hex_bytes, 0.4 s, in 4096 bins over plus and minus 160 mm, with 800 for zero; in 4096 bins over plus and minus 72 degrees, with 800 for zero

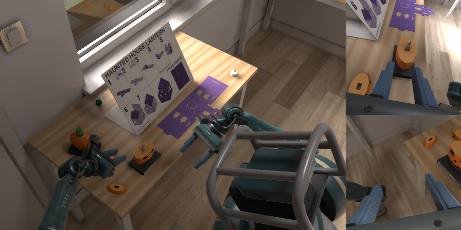R 65 992 648, -67 57 -47, -57 1 82, 70. L -181 986 649, 52 57 63, 77 0 -64, 29. Base. Camera 1139, 0 76 65, 100 -1 0

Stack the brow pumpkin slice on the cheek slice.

8008008008008008005DB49244A94C8108037EBBDE7FC800800
